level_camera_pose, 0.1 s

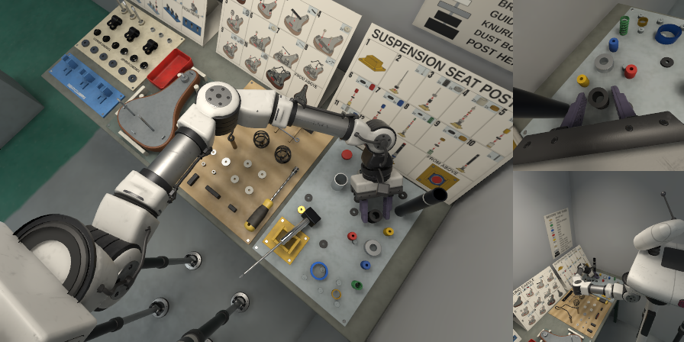R 241 760 113, 11 71 -70, -99 1 -14, 46. Base. Camera 790, -9 95 31, 100 9 0
R560690278511571430401501486046 B500500500

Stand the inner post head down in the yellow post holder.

R560690278511571430401501486006
